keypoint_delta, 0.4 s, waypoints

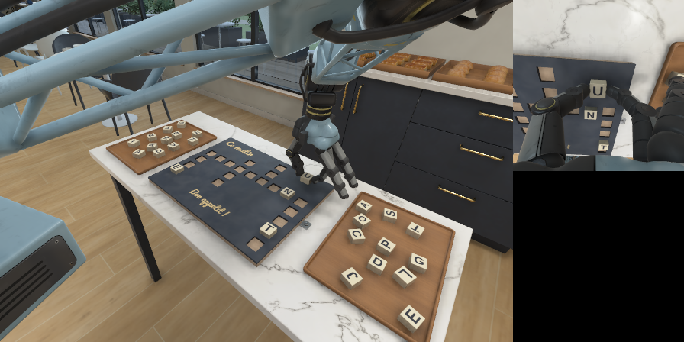R 154 429 589, 0 100 -1, 76 0 -65, 27, tips 0 -27 176, 30 119 162, 0 23 178, -30 120 161. Camera 485, 1 58 81, 100 -1 0

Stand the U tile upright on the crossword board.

R455478520512500491489500510t500502499i500495503m500496499r500495503
